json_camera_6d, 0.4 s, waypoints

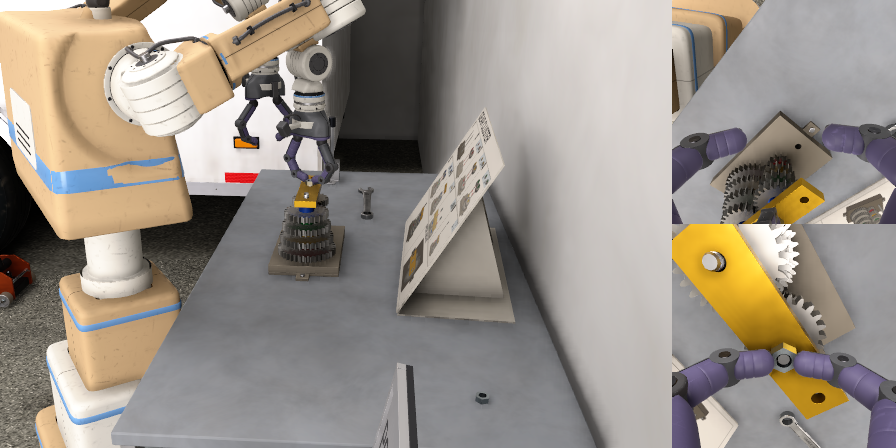R -50 -79 1386, 0 93 36, -78 -23 59, 12, tips 0 -15 129, 0 14 130. L -146 -170 1495, -1 94 35, 75 -23 62, 48, tips 0 33 130, 0 -32 131. Base. Camera 562, 1 -93 -36
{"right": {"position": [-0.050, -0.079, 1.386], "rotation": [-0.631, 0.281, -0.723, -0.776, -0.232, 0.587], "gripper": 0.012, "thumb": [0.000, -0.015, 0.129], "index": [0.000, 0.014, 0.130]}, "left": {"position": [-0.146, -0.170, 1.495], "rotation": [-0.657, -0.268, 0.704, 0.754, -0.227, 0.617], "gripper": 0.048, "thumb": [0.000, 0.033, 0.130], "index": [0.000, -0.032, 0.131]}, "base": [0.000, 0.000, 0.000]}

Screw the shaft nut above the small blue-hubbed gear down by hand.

{"right": {"position": [-0.050, -0.077, 1.386], "rotation": [-0.997, -0.032, 0.074, 0.080, -0.359, 0.930], "gripper": 0.000, "thumb": [0.000, -0.009, 0.127], "index": [0.000, 0.004, 0.126]}, "left": {"position": [-0.146, -0.170, 1.494], "rotation": [-0.657, -0.269, 0.704, 0.754, -0.228, 0.617], "gripper": 0.048, "thumb": [0.000, 0.033, 0.130], "index": [0.000, -0.032, 0.131]}, "base": [0.000, 0.000, 0.000]}
